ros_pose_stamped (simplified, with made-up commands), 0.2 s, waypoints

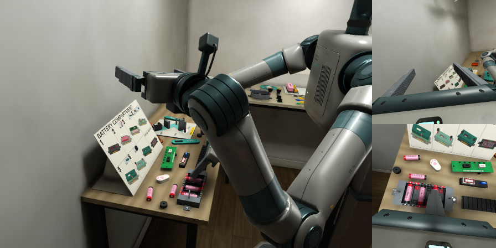R 533 20 903, 50 -7 -86, -14 -99 0, 0. L 641 348 1398, 56 -83 -7, -83 -55 -13, 128. Camera 519 934 1556, 6 -90 -42, -100 -8 4
right_pose: {position: {x: 0.5328, y: 0.0202, z: 0.9026}, orientation: {x: 0.963, y: -0.067, z: 0.260, w: 0.019}}
right_gripper: {position: 0.0000}
left_pose: {position: {x: 0.6410, y: 0.3484, z: 1.3982}, orientation: {x: 0.622, y: -0.385, z: 0.622, w: 0.280}}
left_gripper: {position: 0.1280}

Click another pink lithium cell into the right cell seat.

right_pose: {position: {x: 0.5325, y: 0.0194, z: 0.8926}, orientation: {x: 0.963, y: -0.067, z: 0.260, w: 0.019}}
left_pose: {position: {x: 0.6410, y: 0.3482, z: 1.3981}, orientation: {x: 0.622, y: -0.385, z: 0.622, w: 0.279}}
